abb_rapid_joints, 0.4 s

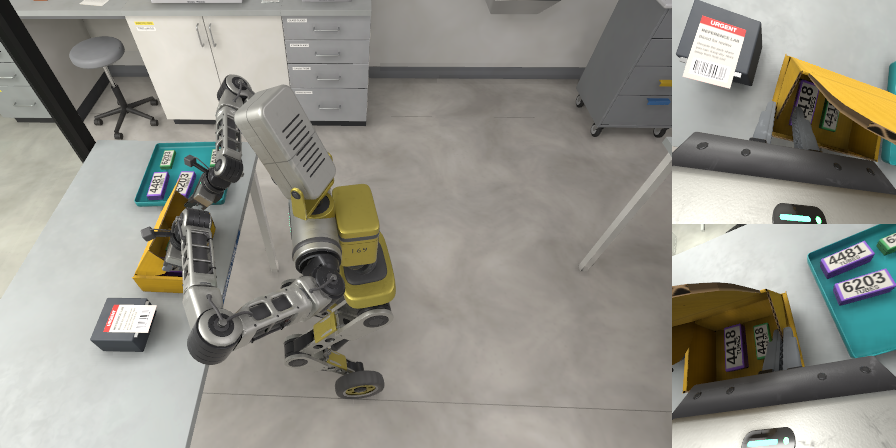R joints 131 38 -101 134 -101 90 108, 403 -134 137, 71 -14 -69, -23 -97 -4, 2. L joints 124 34 -96 118 87 -79 79, 439 70 139, 57 -10 -82, -13 -99 3, 24. Torso joints 270. Base. Camera 63 729 1049, -7 -62 -78, -99 13 -2
T_ROB_R: MoveAbsJ [131.2,38.2,-101.2,134.4,-101.3,90.5,108.2], vmax, fine, tool0;
T_ROB_R: g_MoveTo 1.7;
T_ROB_L: MoveAbsJ [123.6,34.4,-95.6,118.2,86.7,-79.2,79.2], vmax, fine, tool0;
T_ROB_L: g_MoveTo 24.0;
Set_torso [269.9];
Set_base [0.0,0.0,0.0];

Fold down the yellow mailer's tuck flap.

T_ROB_R: MoveAbsJ [131.0,38.4,-101.2,134.1,-101.1,90.3,107.9], vmax, fine, tool0;
T_ROB_R: g_MoveTo 0.1;
T_ROB_L: MoveAbsJ [128.5,36.0,-89.0,118.6,95.2,-83.4,64.6], vmax, fine, tool0;
T_ROB_L: g_MoveTo 36.0;
